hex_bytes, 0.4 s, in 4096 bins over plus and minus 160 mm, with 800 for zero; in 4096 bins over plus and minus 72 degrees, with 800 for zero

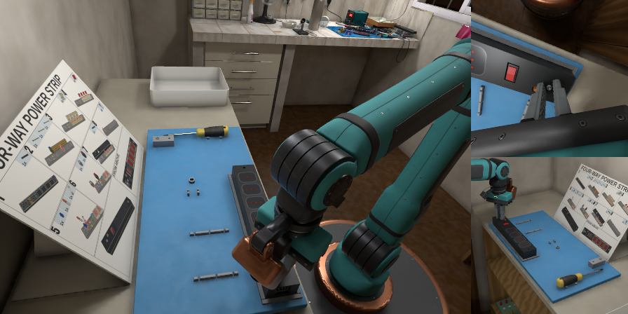R 119 449 280, 0 100 1, 72 0 -70, 14. Camera 514, 5 61 79, 100 -9 0

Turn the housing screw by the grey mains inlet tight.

8047F68028068002AFE02
